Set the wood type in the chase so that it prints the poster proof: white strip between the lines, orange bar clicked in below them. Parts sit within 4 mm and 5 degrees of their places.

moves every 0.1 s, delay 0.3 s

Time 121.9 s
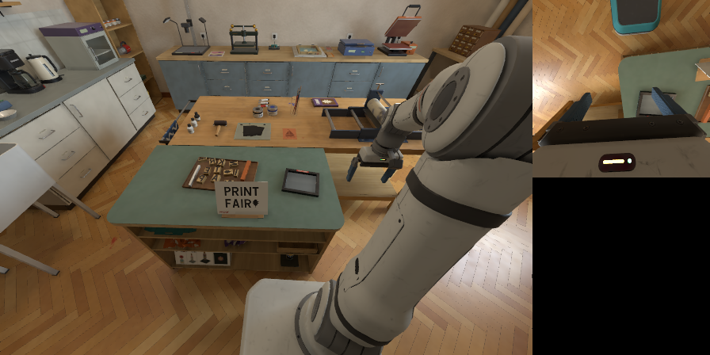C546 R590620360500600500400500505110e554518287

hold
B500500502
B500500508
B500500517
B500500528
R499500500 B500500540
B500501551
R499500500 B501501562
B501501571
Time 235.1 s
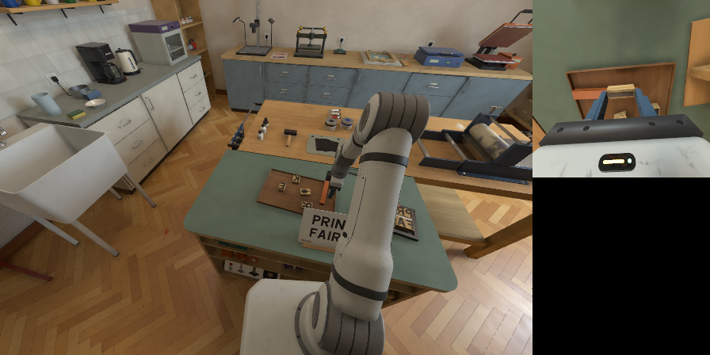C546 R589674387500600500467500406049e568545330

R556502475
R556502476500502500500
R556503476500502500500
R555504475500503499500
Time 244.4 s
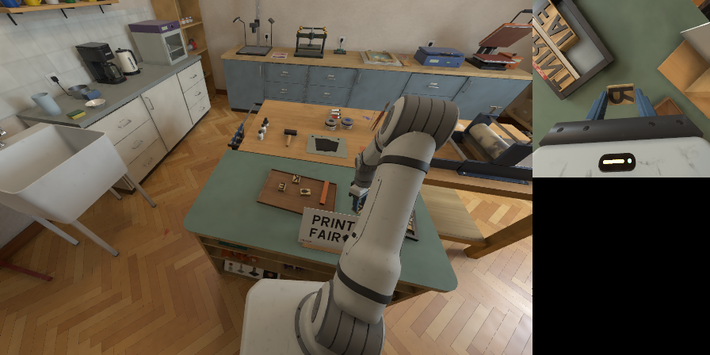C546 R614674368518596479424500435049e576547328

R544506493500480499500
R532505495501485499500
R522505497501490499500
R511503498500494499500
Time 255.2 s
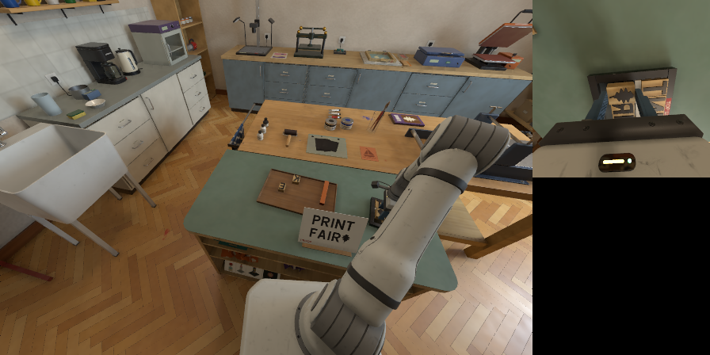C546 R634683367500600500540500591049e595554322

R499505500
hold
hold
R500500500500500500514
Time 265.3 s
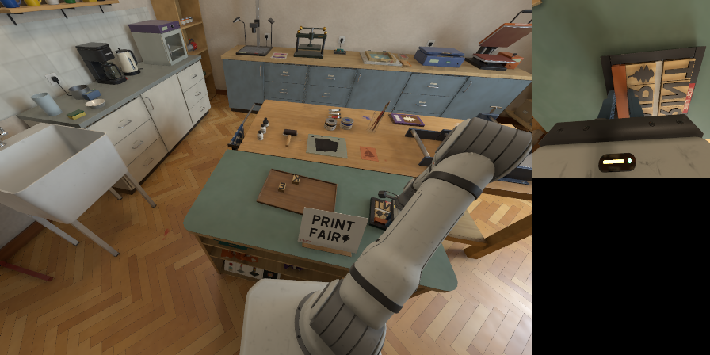C546 R638685356501600500540500591021e598552317

hold
hold
R500497499
R500494498
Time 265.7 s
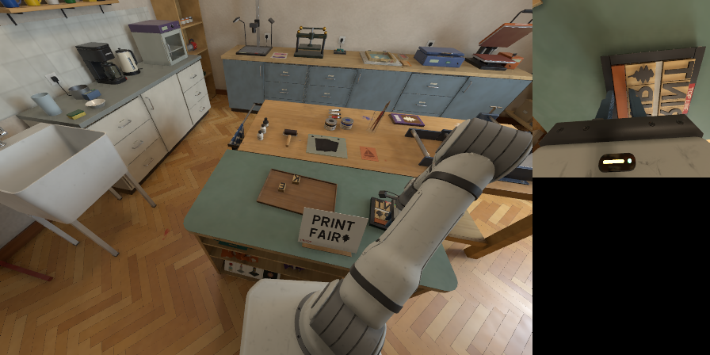C546 R639685356500600500540500591026e598552317

R504494492
R508497485
R510499483
R509501485
R506501491
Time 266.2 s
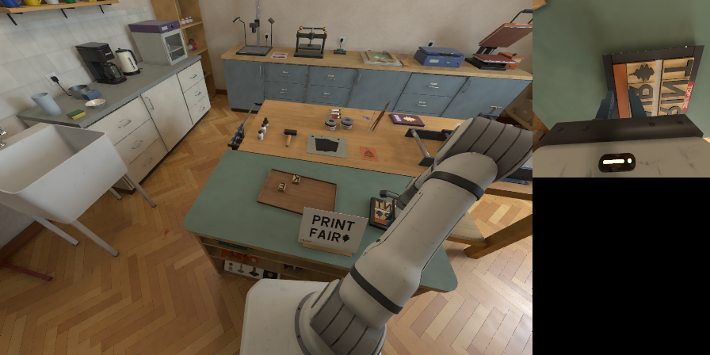C546 R640683353500600500540500591026e599551314

R503501496
hold
hold
hold
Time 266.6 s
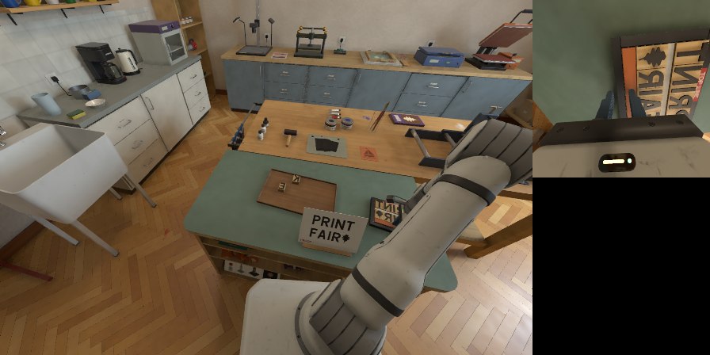C546 R643683349500600500540500591026e600551312

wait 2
R500503500
R500506500
R500507500
R500506499
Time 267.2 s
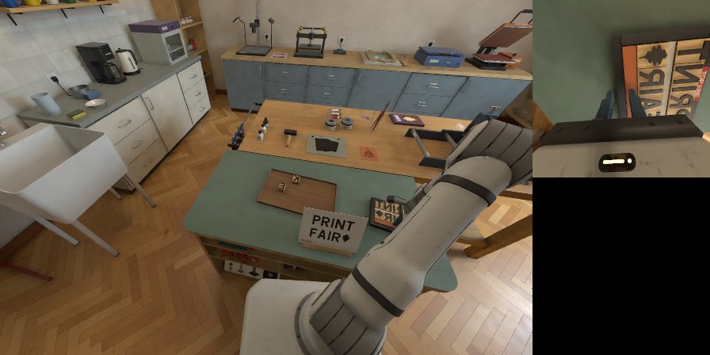C546 R643684348500600500540500591026e601551312

R499505499
R499504500
R500504500
hold
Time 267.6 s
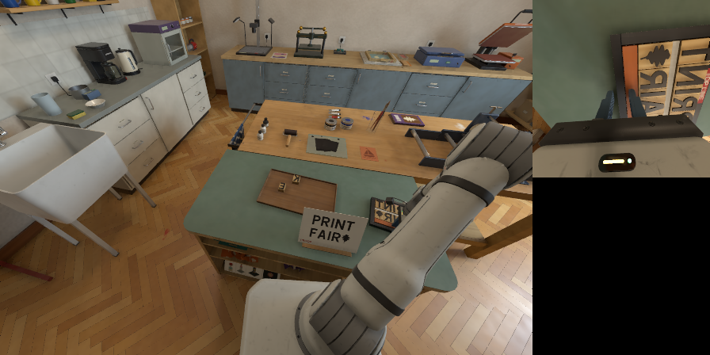C546 R643686348500600500540500591026e602552313

R500501500
R500498500
R500493500
R500489500
R499491500
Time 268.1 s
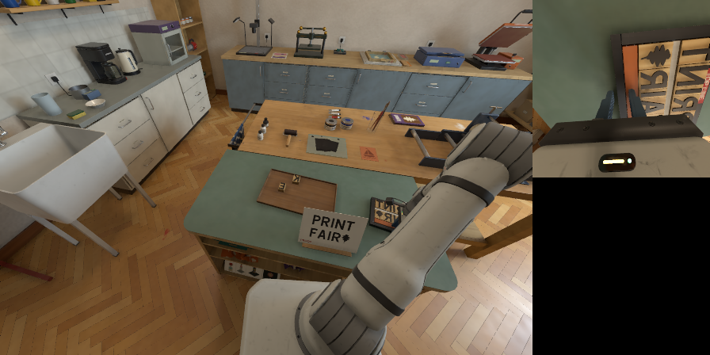C547 R643686348500600500540500591026e601552313

hold
R500500500
hold
R500499500500500500540
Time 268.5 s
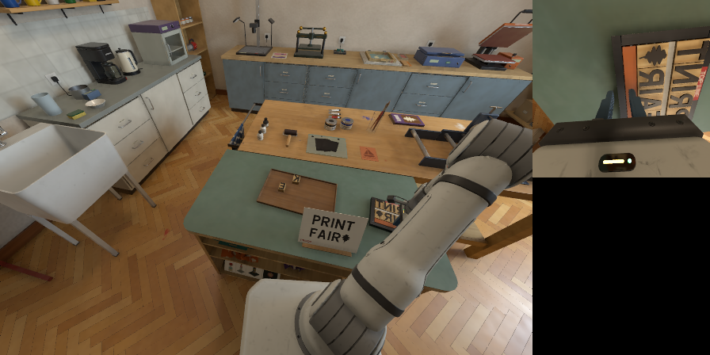C546 R643683348500600500540500591026e600550312

R499492503500500500540
R497483507500500500540
R495471513500500500540
R492462518500500500540
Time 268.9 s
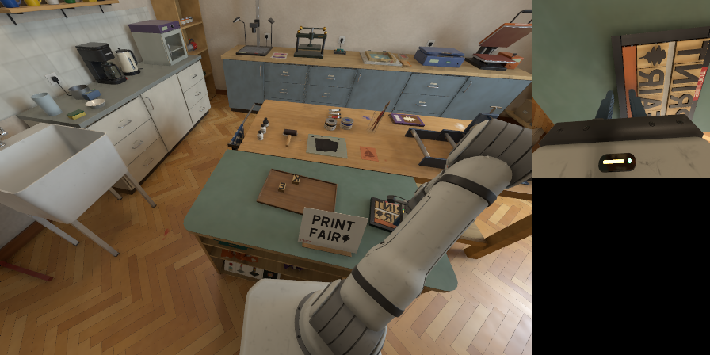C546 R642681349500600500540500591040e600550312

R490454523500500500540
R489452526500500500540
R489456525500500500538
R491463522
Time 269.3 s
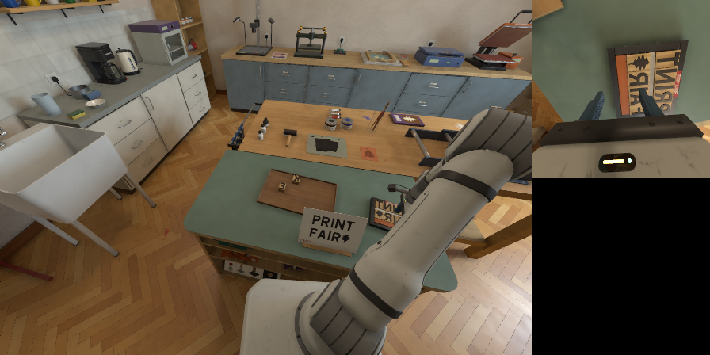C546 R640667356500600500540500591072e592543310

R493473517
R495483512
R497491507
R499496504
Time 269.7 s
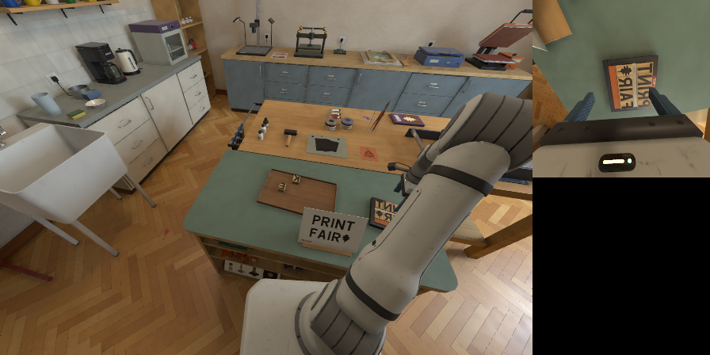C546 R636651365500600500540500591108e585538310

hold
hold
hold
hold
